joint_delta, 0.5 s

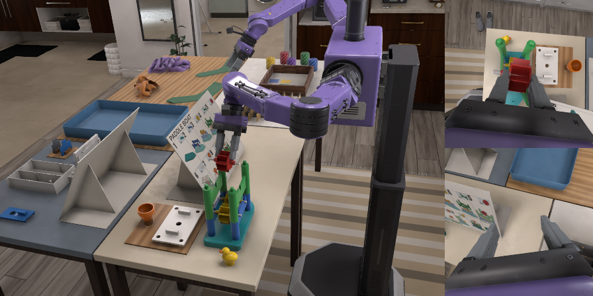R joints 143 53 39 118 83 49 19, 549 -195 324, 52 25 -82, 44 -90 0, 80. L joints 148 81 33 132 24 131 79, 388 414 272, 6 49 -87, 99 -12 0, 37. Torso joints 838. Base. Camera -4 1512 963, 30 -81 -50, -95 -30 -7

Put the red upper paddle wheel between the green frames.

R501500499501499501501500 L381477496465524398664490 B500500500
